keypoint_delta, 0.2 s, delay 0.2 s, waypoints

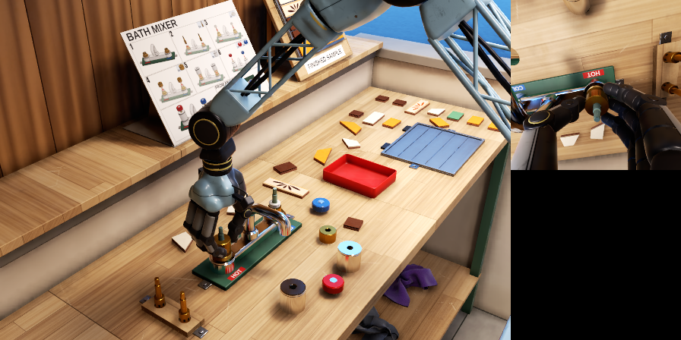R -85 732 995, 0 100 0, -78 0 -63, 36, tips 0 -29 176, 30 21 176, 0 30 178, -30 21 176. Camera 820, -1 49 87, 100 2 0

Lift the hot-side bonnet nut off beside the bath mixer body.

R499499499473500502526500498t500511497i500500500m500488497r500500500
